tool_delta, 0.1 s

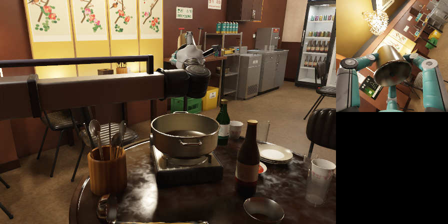R 66 61 914, -4 -30 95, -2 96 30, 54, tips 0 -39 146, 27 18 145, -28 17 145. Camera 513, 0 31 95, 100 0 0

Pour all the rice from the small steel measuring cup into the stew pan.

R500503499498501498485t500532487i467479481m533480481
